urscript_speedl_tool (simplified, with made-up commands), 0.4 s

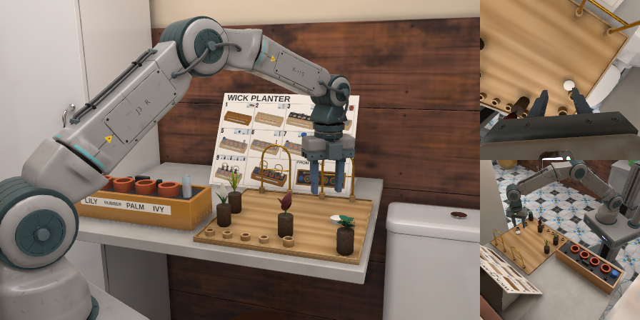R 193 334 1004, -1 100 0, 98 1 21, 47. Camera 427, -1 25 97, 100 2 0

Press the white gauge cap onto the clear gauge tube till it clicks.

speedl(in_tool([-0.021, 0.046, 0.100, 0.00, 0.00, 0.02]), a=5)
rq_move(146)
